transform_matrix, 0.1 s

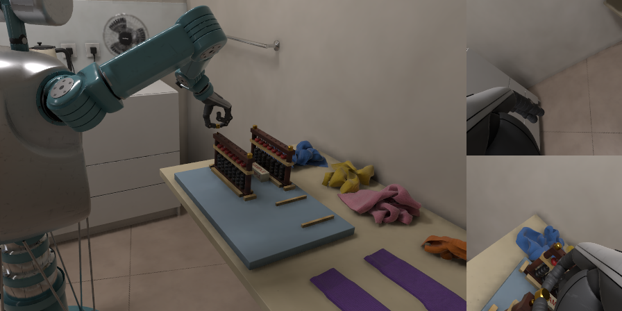R 564 -233 972, 0 0 -100, 91 -41 0, 4, tips 18 33 106, 18 59 108, 7 45 63. L 317 345 825, -14 -1 -99, -99 0 14, 96, tips 15 12 123, 21 -106 124, 4 -106 125. Base. Camera -330 -959 1385, 74 54 -40, 61 -79 4
right matrix: 0.409 0.913 0.005 0.564 0.913 -0.409 0.000 -0.233 0.002 0.004 -1.000 0.972; gripper: 0.004; thumb: 0.018 0.033 0.106; index: 0.018 0.059 0.108; middle: 0.007 0.045 0.063
left matrix: 0.001 -0.990 -0.139 0.317 -1.000 -0.001 -0.005 0.345 0.005 0.139 -0.990 0.825; gripper: 0.096; thumb: 0.015 0.012 0.123; index: 0.021 -0.106 0.124; middle: 0.004 -0.106 0.125
base: 0.000 0.000 0.000

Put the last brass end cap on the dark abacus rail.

right matrix: 0.409 0.912 0.019 0.564 0.913 -0.408 -0.021 -0.234 -0.011 0.026 -1.000 0.967; gripper: 0.000; thumb: 0.018 0.037 0.104; index: 0.019 0.053 0.105
left matrix: 0.001 -0.990 -0.139 0.318 -1.000 -0.001 -0.005 0.345 0.005 0.139 -0.990 0.825
